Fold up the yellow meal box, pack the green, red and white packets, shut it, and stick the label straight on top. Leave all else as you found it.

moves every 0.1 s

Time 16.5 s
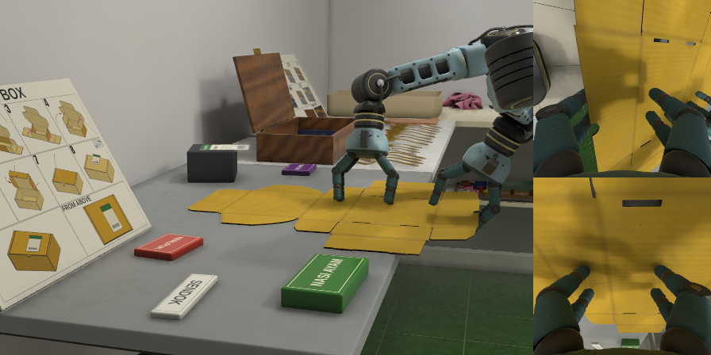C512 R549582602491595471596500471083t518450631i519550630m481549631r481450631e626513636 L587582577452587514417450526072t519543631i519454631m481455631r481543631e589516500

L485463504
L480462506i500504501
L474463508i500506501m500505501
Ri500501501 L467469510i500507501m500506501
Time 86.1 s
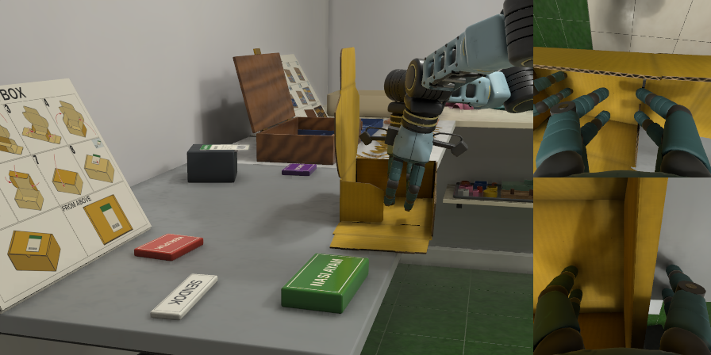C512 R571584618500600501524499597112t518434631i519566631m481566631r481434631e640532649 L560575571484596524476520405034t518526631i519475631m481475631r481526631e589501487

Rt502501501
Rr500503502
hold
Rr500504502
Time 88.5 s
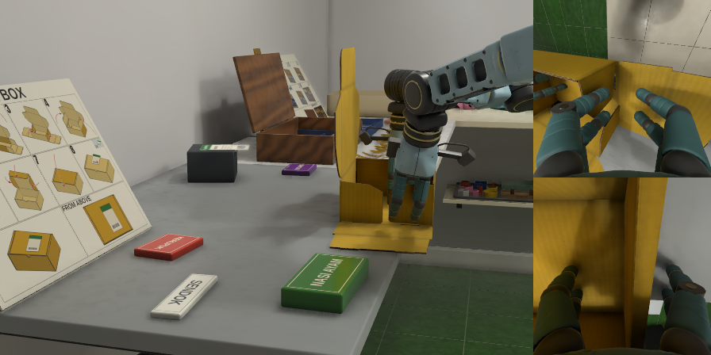C512 R571584618500600501524499597112t519434631i519566631m481566631r481434631e640532649 L560575557494590542478540411032t518526631i519477630m481475631r481526631e597504466

L514501549498504491500
L523501541498504492500i500497501
Rt501501500 L522501526499503494500e492497520
L514501511500501497500i500497501e497498508
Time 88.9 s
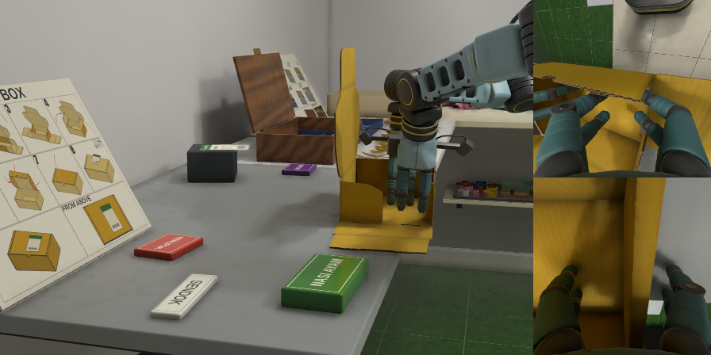C512 R571584618500600501523500597112t519433631i519566631m481566631r481433631e640532649 L566575570504591541478540411034t518526631i519475631m481475631r481526631e591504478

L495500490501499502500e503496491
Rt501502501 L478500474502497507500e509499477
L476500474502497508500i500498500e511510475
Rr500506503 L483500483i500499500e511526481
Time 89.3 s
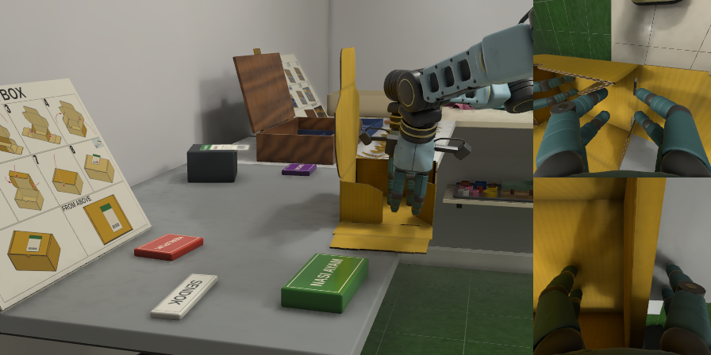C512 R571584618500600501524499597112t519434631i519566631m481566631r481433631e640533649 L562575563497590542478541411036t518526631i519473632m481475631r481526631e593504474

Le510538490
L496501497e511543494
Li500500499e512545498
Li500501499e513545502
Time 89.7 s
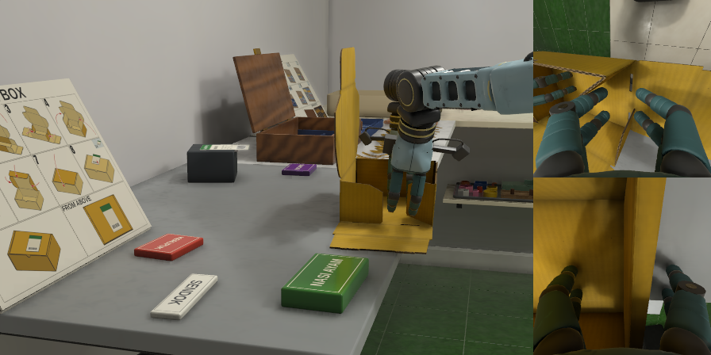C512 R571584618500600500524500597112t519434631i519566631m481566631r481433631e640532649 L561574563496590542477541411036t518526631i519473631m481475631r481526631e596517471

Rr500506502 Le515546505
Le517547509
Le519548514
Rr500506502 Le521548519
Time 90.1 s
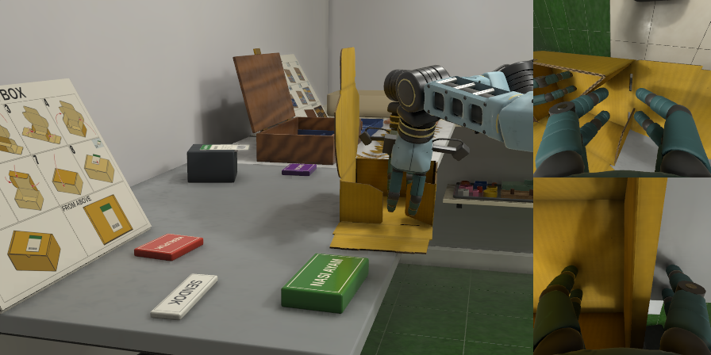C512 R571584618500600501524500597112t519434631i519566631m481566631r481434631e640532649 L561574563496590543477541412035t518526631i519474630m481475631r481526631e601532474

Rt500502501 L498502499i500500501e523548525
Le525546531
Le527544536
Rr500506503 Le528541542
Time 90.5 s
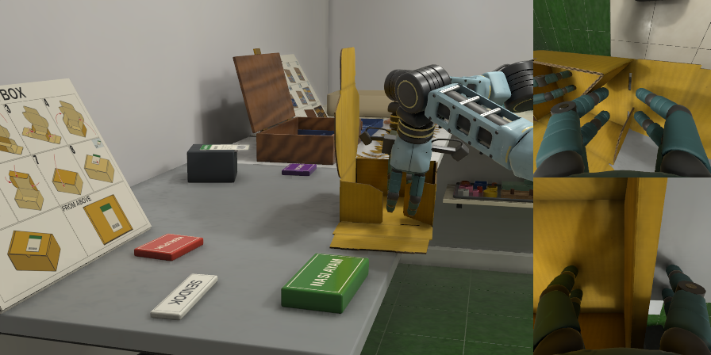C512 R571584618500600501524499597112t519434631i519566631m481566631r481434631e640532649 L560574562496590543477541412034t518525631i519475631m481474631r481526631e609547483

L498502492500498502500t500512500i500487500m500488500r500511500e526531528
L496503478500497505500i500485500
Rr500507503 L493503465501496508500i500484499m500490500r500510500
L492503457502495510500i500489499
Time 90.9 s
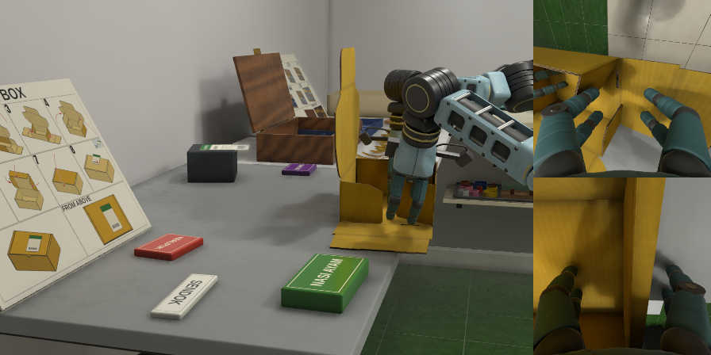C512 R571584618500600500524500597112t518434631i519566631m481566631r481433631e640532649 L559575555490589544478541411060t518537631i519461631m481464631r481536631e617556487

L497500454503494513500i500497499
Rt501502502 L507495453503493516500i500503500
L517493453503492519500
Rt501502501 L523495454503492520500i500504500
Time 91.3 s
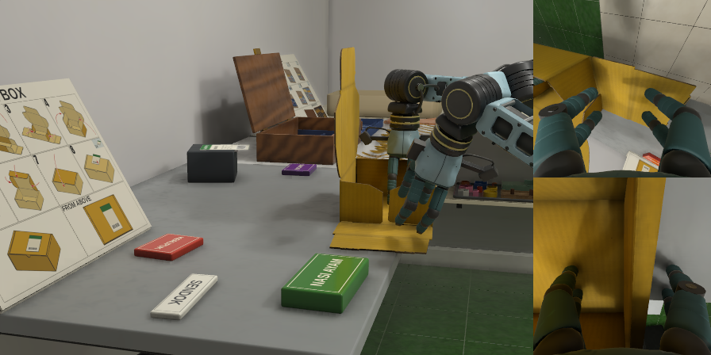C512 R571584618499600501524500597112t518434632i519566631m481566631r481434631e640532649 L561573539470584545478540411060t518537631i519461631m481463631r481537631e629557472

L526507458503492519500
Rr500507502 L527523463503493517500
L527538468502493516500e588496485
L528549470502493516500e591494499
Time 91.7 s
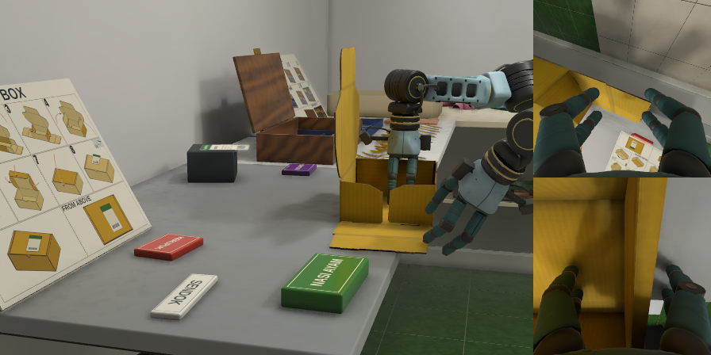C512 R571584618500600501524499597112t519434632i519566631m481566631r481434631e640532649 L569579528452575545478539411058t518537631i519462631m481463631r481537631e655556461

L524544475501494513500e575493505
L515530484
hold
Rt501502500
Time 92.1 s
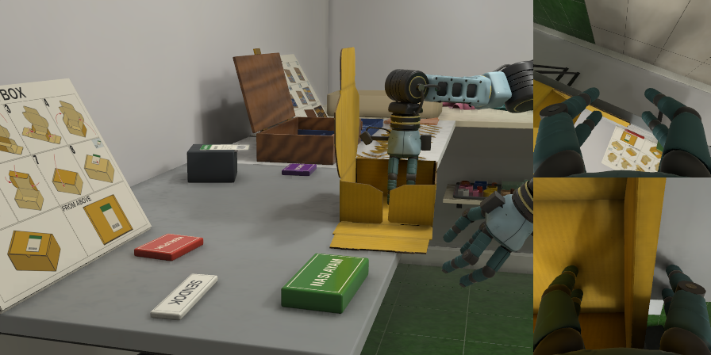C512 R571584618499600501524499597112t519434631i519566631m481566631r481434631e640532649 L575589522442569543478538410058t518537631i519463631m481463631r481537631e673554462

L499503500
L499502500
L499505500500500500500
L497524500
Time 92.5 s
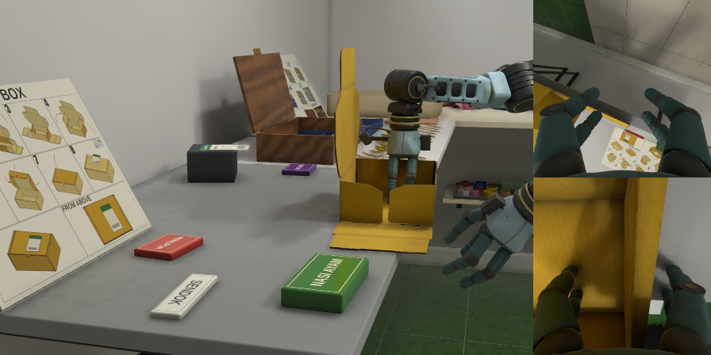C512 R571584618500600501524499597112t519434631i519566631m481566631r481434631e640532649 L575590522441569543478537410058t518537631i519463631m481463631r481537631e674554462

L492543500
Rr500507503 L478541503e481511509
L467522507e469514509
L470491506e470509504
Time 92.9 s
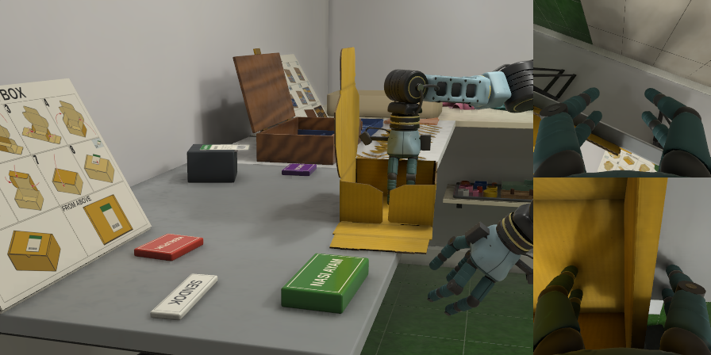C512 R571584618500600501524499597112t519434631i519566631m481566631r481434631e640532649 L569601523441569543477538410058t518537631i519463631m481463631r481537631e670557465

L481465505e479504500
Rt501502502r500507504 L493450508e486501498
L499445514500500499500e485502501
L501446524499501496500
